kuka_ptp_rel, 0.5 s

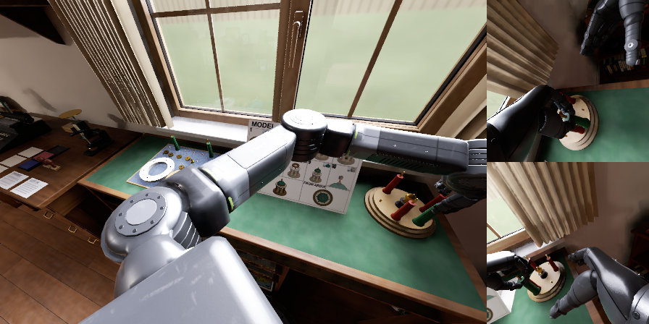R joints 70 50 -62 79 -78 41 -146, 629 -199 198, 1 80 -60, 100 -4 -4, 96, tips 15 -12 123, 21 106 124, 4 106 125, -13 107 122, -28 104 102. L joints 94 8 -90 70 61 -65 48, 618 -48 172, 3 5 -100, -94 34 -2, 8, tips 15 -35 124, 23 -53 124, 7 -61 125, -10 -43 56, -22 -42 51. Torso joints 268. Base. Head 54 41. Camera 74 66 583, 40 61 -68, 80 -59 -5

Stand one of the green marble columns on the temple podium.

R: PTP_REL {A1 0.06, A2 -0.01, A3 -0.07, A4 0.08, A5 -0.12, A6 -0.03, A7 0.15}
L: PTP_REL {A1 -3.45, A2 -9.52, A3 1.21, A4 -21.42, A5 1.31, A6 6.61, A7 -10.35}
L: GRIP(0.0)
